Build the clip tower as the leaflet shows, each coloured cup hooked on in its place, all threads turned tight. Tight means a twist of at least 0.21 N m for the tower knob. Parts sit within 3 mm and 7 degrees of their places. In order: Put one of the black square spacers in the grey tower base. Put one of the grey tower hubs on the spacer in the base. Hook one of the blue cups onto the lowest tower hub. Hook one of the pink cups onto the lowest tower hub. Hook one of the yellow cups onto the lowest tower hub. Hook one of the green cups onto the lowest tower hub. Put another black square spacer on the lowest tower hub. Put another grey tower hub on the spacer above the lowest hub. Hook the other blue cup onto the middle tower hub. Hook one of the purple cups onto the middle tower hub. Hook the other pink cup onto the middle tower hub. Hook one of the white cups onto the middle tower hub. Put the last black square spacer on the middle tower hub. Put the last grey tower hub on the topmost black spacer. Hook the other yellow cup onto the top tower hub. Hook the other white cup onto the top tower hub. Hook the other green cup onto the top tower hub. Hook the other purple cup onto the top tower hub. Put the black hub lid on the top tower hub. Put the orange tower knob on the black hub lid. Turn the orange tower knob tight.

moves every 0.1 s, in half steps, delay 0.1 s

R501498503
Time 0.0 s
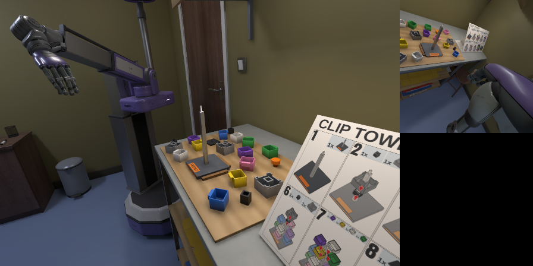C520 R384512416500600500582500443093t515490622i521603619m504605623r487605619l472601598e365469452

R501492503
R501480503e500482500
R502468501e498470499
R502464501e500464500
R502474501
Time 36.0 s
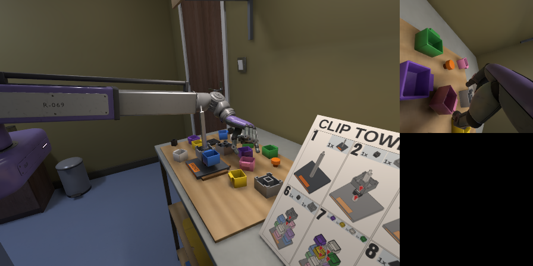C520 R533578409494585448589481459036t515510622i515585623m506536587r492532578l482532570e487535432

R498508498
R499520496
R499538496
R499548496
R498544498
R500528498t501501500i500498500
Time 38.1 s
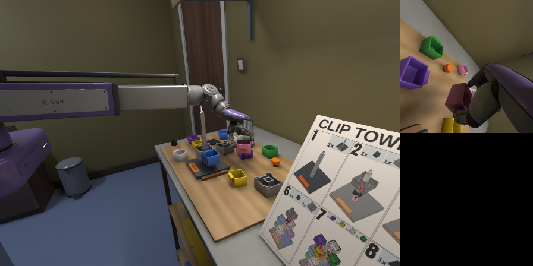C520 R530568409503587450597486481025t515514622i516575623m507533576r492529569l484530560e478524425

R448428459509404507500
R440454452509404505500t501515497m500500497r500500496l500501499
R432476451508404501500
R429492454508404499500
R425506456508404497500
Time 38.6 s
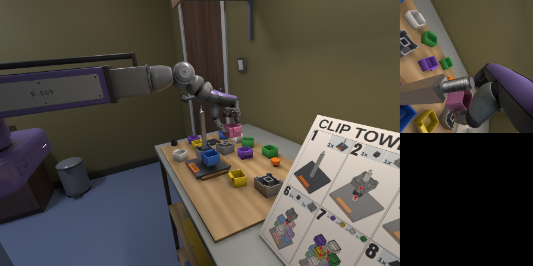C520 R518553402529590468584492554025t515514622i515575623m507532571r492528565l483531557e458508393

R422516465509404495500
R418526476509404495500
R416532492509404495500
R411540511509406495500
R405546530509410495500
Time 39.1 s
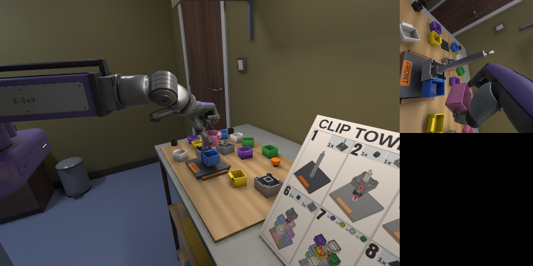C520 R500557396545589503522486597025t515514622i515575623m507532571r492529565l483531557e449513366

R410552545509422493500
R426550549507440493500
R452546543505460495500
R478538531502478498500
R497528519502490500500
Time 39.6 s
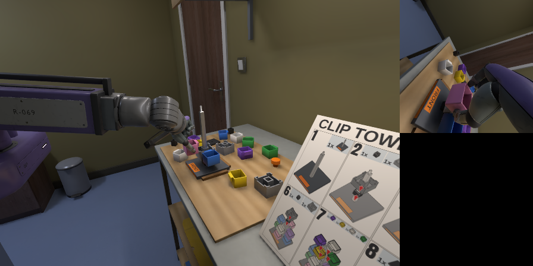C520 R481567407541585533465481592025t515514622i515575623m507532571r492529564l483531557e449524364

hold
hold
hold
R502500500498500502500
R505502503
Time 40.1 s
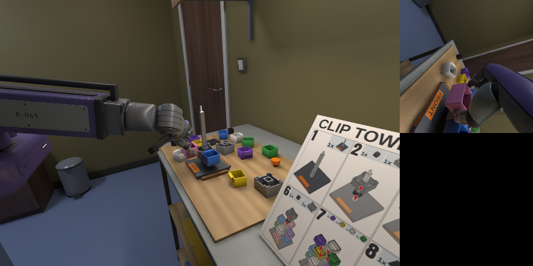C520 R481571409540584536461481590025t515514622i515575623m507532571r492529564l483531557e450527366

R509506507496502503500
R509512507
R507516505496504503500
R502516502
R500516500
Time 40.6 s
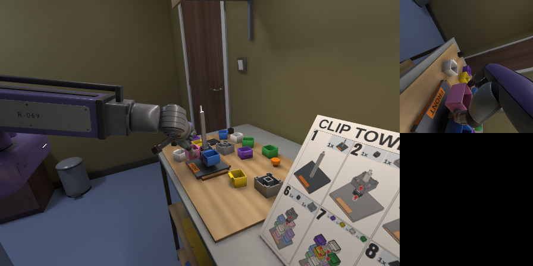C520 R483574411539586533463482591025t515514622i515575623m507532571r492529564l483531557e452528368

R500514500
R500512500
R498510498
hold
hold
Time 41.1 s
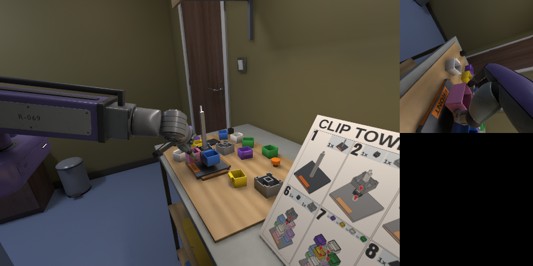C520 R483577411539586532463482591025t515514622i515575623m507532571r492529564l483531557e452531368

R500498500
hold
hold
R500498498t501512498i501489499m500501499
Rt500506500i500495500m500500499
R500496498t500499500i500501500m500500501r500500501
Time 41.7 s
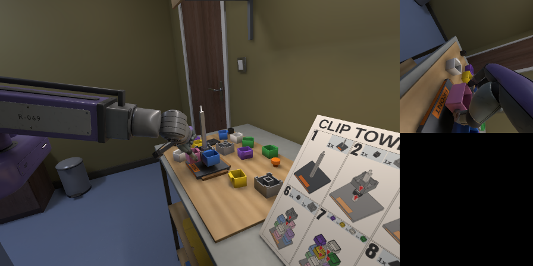C520 R483577411539586532463482591025t515514622i515575623m507532570r492529564l483531557e452531368

Rm500500501r500500501
Rr500500499
Rt500499500i500501500r500500499
R498486500t500498500i500501500
R498472500t500495499i500506499m500500502r500500502l500500502
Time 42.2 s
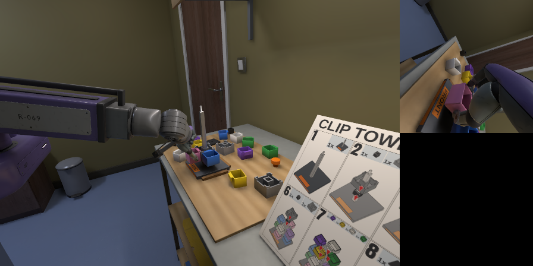C520 R483577411539586532463482591028t515512622i515578623m507532571r492529565l483531557e452531368

R500452498t500493499i500510499m499501508r500500505l499501504
R501444496t500497500i500507500m499502511r499502509l500500506
R510452484498502502500i500502500m499502510l500500509
R522470469497502505500t500503500m500503507r499502507l500501508
R543490445491504507500t500503500m500501503r500501503l500500502
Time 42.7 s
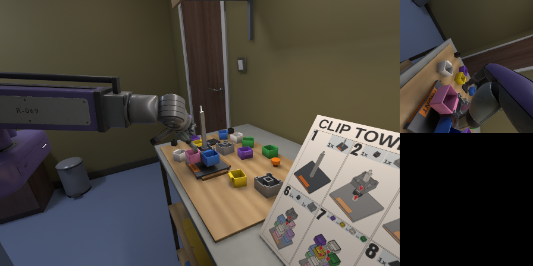C520 R484567409538587531464483592038t515507622i515586623m506534583r492530574l482531565e452523368

R562504426487508510500t500503500m500501503r500501503l500501502
R581510417484510514500m500501502l500501503
R597510419483512519500l500501504
R604514436481514521500m500501501
R600522453481514521500
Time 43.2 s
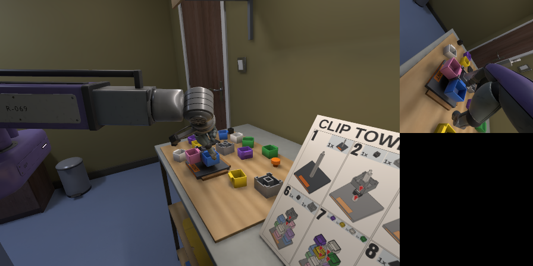C520 R501568392530594519472490595036t515510622i515585623m506536586r491532578l482532570e470520358

R587534473483512519500
R573540485484510514500
R550534495487508510500
R530522500491506507500
R512510500
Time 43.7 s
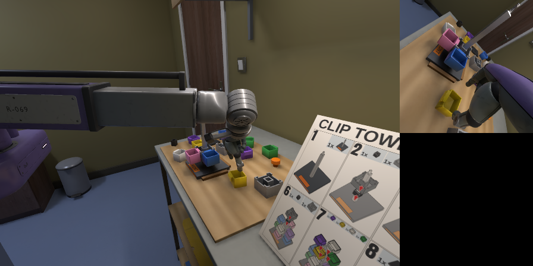C520 R518576386518598505481498598036t515510622i515585623m506536587r491532579l482532570e493523357

hold
hold
hold
hold
R498508500
R496520501
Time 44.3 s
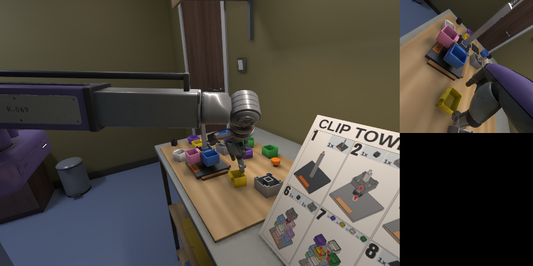C520 R520577386516599503482500598036t515510622i515585623m506536587r491532579l482532570e495524358

R496538501500498498500
R496550501
R498546500
R498530498i500498500
R498512498t500504500i500494500
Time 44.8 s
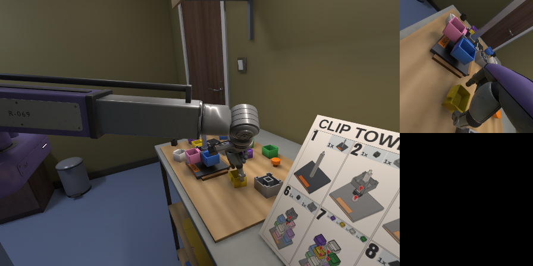C520 R519586386517598503481500598036t515510622i515585623m506536587r491532579l482532570e495532358

R500502498500502500500t500507500i500492500
R500498500t500510500
Rt500508500i500494500
Rt500496500i500497500
Rt500500499i500492500m500499498r500499498l500500499
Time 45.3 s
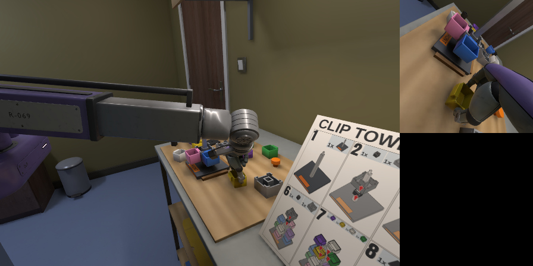C520 R519588386517599503482500598026t515517622i515579623m506536587r491532579l482532570e495533358

Rt501506498i501488499m500498496r500499496l501499496
R498492498t501511498i501489499m500498496
R498480498t501513498i501488499m500498496r500499496l502499496
R501464506t501514498i501487499m500498496r500499496l501499496
R503452520500498498500t501513498m500499496r500499496l501499496
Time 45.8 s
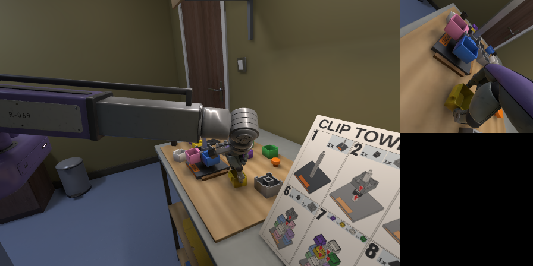C520 R519587386517599503482500598025t515515622i516575623m506534583r492531575l483531566e495532358

R504446542502496498500m500499496r500499496l501499496
R502442568502494498500m500499496r500499496l501500496
R489444591502490500500m500499496r500499496
R471446603502484502500m500499496r500499496l500500498
R458452603502480502500m500499496r500499496l500500498
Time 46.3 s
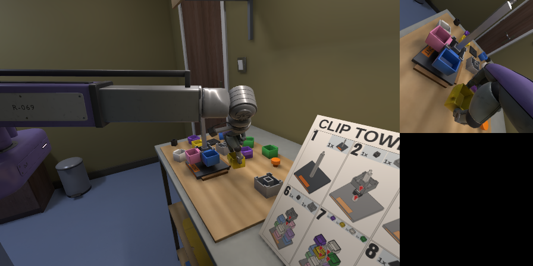C520 R520574398518598504478500598024t515515622i516575623m507532576r492529569l484530559e495522368

R460460597502480502500
R465476580502482502500m500500497r500500496l500501499
R472492559504484501500
R475506534
R478514513502494500500m500501499r500501498
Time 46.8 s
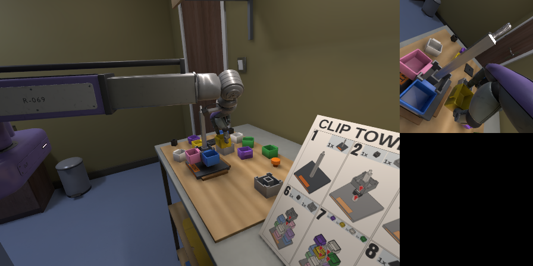C520 R512567418516598507465499594023t515515622i516575623m507532572r492528566l484531557e492516386

R482514501
hold
hold
hold
R495500497
R492502497
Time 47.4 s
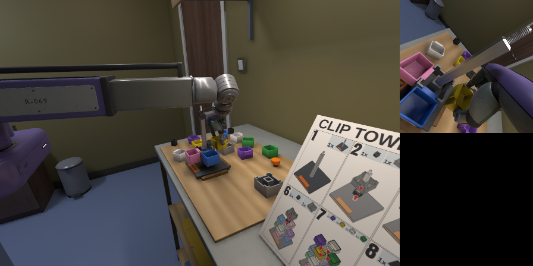C520 R508570421516598509461498592024t515515622i516575623m507533570r492529565l483531556e490518388

R487508496502500500500
R487512494
R489514496502500500500
R495514497
R498516498
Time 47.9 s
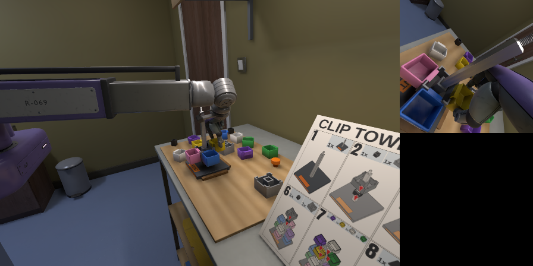C520 R506572421516598510461497592024t515515622i516575623m507533570r492529565l483531556e488520386

R500516498
R498512500
R498508500
hold
R500500498
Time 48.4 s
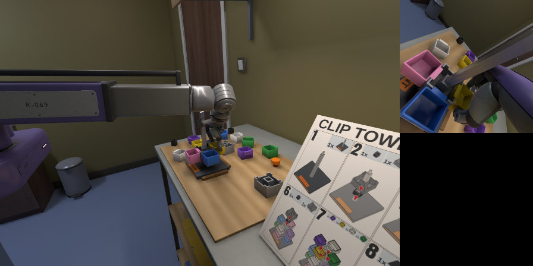C520 R506576421516598510461497592024t515515622i516575623m507533570r492529565l483531556e488524387

hold
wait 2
Rt500506499i500494499r500500499
R498496498t500501500i500501500r500499500l499500500
Rt500499500r499500500l500500499
Rr500501500l501500500
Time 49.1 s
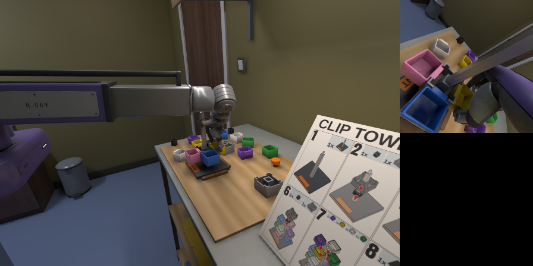C520 R506576421516598510461497592025t515515622i515576623m507533570r492529565l483531556e488524387

Rt500499500i500499500r500501500l501500500
R500496498t500498500i500501500
R500484498t500495500i500505500m500500501l500500501
R500470498t500492500i500510500m500501508r500500503l500500506
R502458500t500494500m500501511l499500510
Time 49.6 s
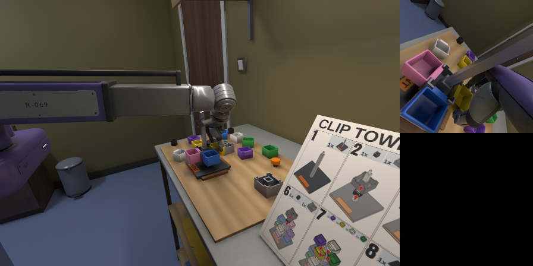C520 R506575421516598510461497592029t515511622i515579623m507533570r492529565l483531556e488523386

R508456501500502498500t500498500i500504500m500502511r499501509l499500506
R527468504499502494500t500502500m500503508l499501508
R550484507498502488500i500499500m500503506r499502508l500501508
R580504511497502480500t500502500i500497500r500501504l500501506
R603516515494504475500t500506500i500493501m500500501r500501500l501501502
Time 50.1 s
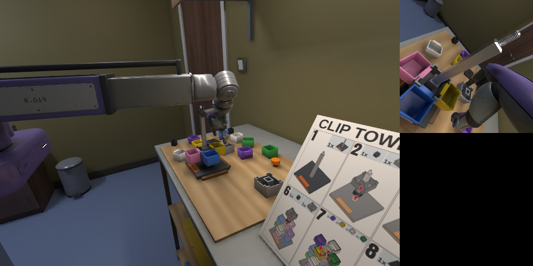C520 R511567421519598509462499592039t515507622i515586623m507536585r491530576l482532567e491516387

R618526517494504473500t500502500i499500500m500500501r500501500l500501501
R622530519494504473500
R622532519492504471500i500503500
R618530517492504471500r500499500
R603526515494502475500
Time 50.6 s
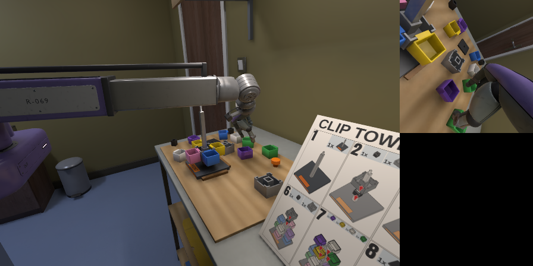C520 R539573426539592503466511593035t515510622i515584623m507536587r491532578l482532570e508520394

R585522512495502479500
R558514508496502484500
R535508505
R516504502499500494500
hold
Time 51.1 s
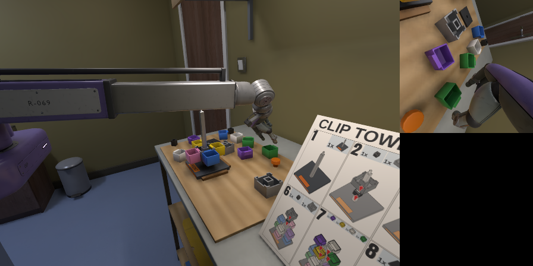C520 R558578428552586499469520593036t515510622i515585623m507536587r491531578l482533570e519525399

hold
hold
R498508498
R498520500
R498538500
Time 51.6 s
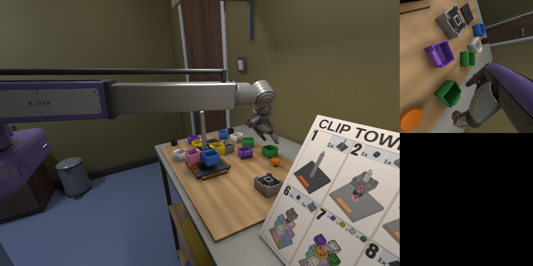C520 R559578429553585499470521593036t515510622i515585623m507536587r491531578l482533570e519526399

R498548500
R498544498
R498530498t500502500i500499500
R500514498t500506500i500495500
Rt500509500i500492500
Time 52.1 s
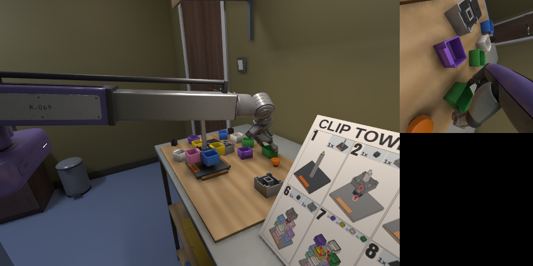C520 R559588429553585499469520593036t515510622i515585623m507536587r491531578l482533570e519534399

Rt500510500i500494500
Rt500504500i500498500
Rt500499499i500494500m500500499r500500499
Rt501503499i501489500m500499496r500499496l501499498
Rt501508498i501486499m500498496l502499496
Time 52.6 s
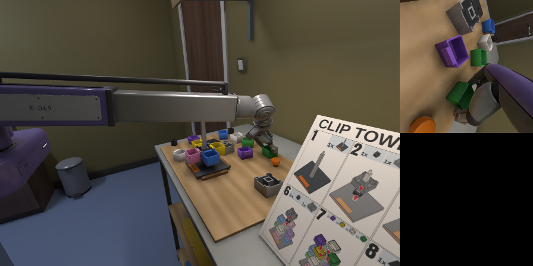C520 R559589429553585499470520593027t515516622i515580623m507536587r491531578l482533570e520535399

R498490500t501511498i501489499m500498496r500499496
R498476498t501515497i501487498m500498496r500499496l502500496
R490458501500508502500m500498496r500499496l501499496
R478442503499520504500i501486499m500499496r500499496l501499496
R453430513497538507500t500512499i501485499m500499496r500499496l501499496
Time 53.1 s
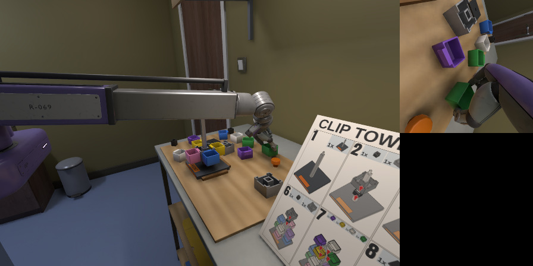C520 R559586429553585498471520593024t516516622i515577623m507533580r492530573l483531564e519532399

R428422519495560509500t500512498m500499496r500499496l501500496
R404424524496576511500m500499496r500499496
R388432524497584508500m500499496r500499496l500500498
R378444522499586504500
R371456519500584500500m500500497r500500497l500501499
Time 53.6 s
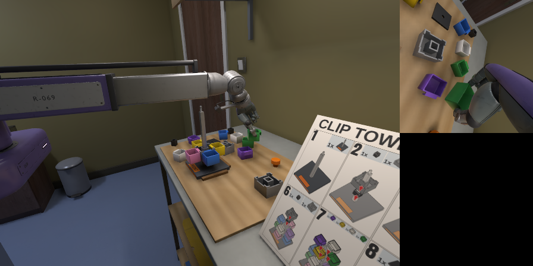C520 R541569432539588472517523596024t515515622i515576623m507532574r492528568l484530558e496516411

R367470513500580498500
R363484506499576496500
R364498498499570494500m500501498r500501497
R370508493497566494500
R389520488497556496500
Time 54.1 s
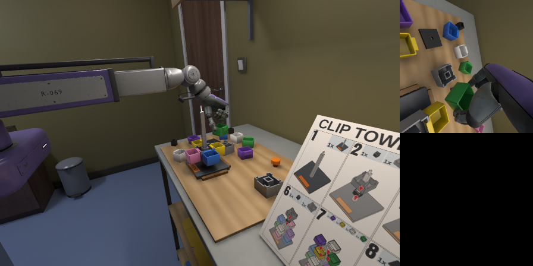C520 R509563434517587454572521566024t515515622i515576623m507532571r492528565l483531557e461511424

R415528482498544498500
R442532478498530498500
R471528480498518500500
R489520483
hold
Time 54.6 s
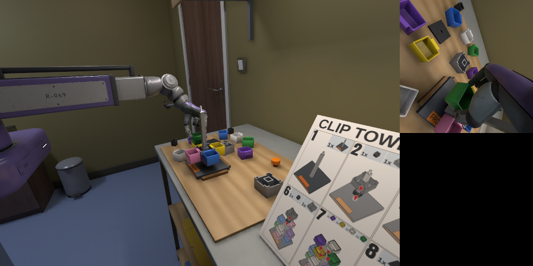C520 R489569431504586450590519539024t515515622i515576623m507532570r492529564l483531556e444517427

hold
hold
R501502496
R505506493500500498500
R507512491501500496500
R506514489
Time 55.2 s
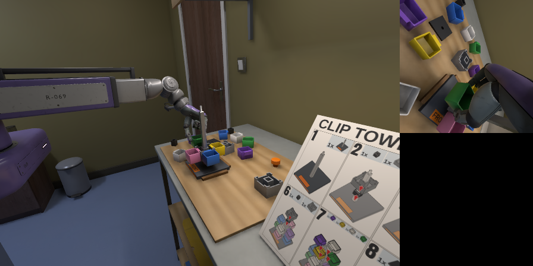C520 R490571429503586449590520538024t515515622i515576623m507532570r492529564l483531556e444518426

R503516492502500498500
R501516496502500498500
R500516498502500498500
R500516498
R500512498
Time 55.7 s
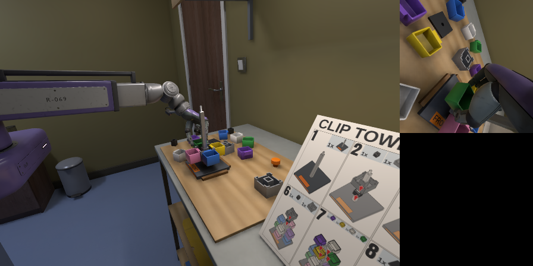C520 R491575428505587450591517538024t515515622i515576623m507532570r492529564l483531556e444522425

R500510498
hold
hold
hold
R498496498t501510499i501490499
